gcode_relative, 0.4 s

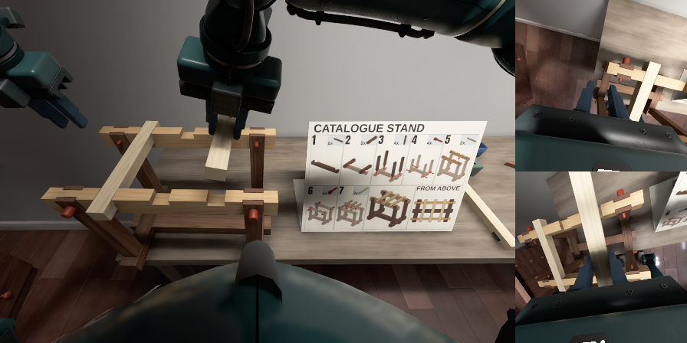R 384 50 1154, 25 21 -95, -4 -97 -22, 28. L 445 349 1127, 26 0 -97, 0 -100 0, 26. Base. Head 0 48. Camera 108 0 1357, 67 0 -74, 0 -100 0

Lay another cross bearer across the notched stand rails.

T1 G91 G1 X-14.2 Y81.0 Z-24.7 A-0.8 B-0.7 C-0.7 S0.0
T2 G91 G1 X0.0 Y0.0 Z0.0 A0.0 B0.0 C0.0 S26.9
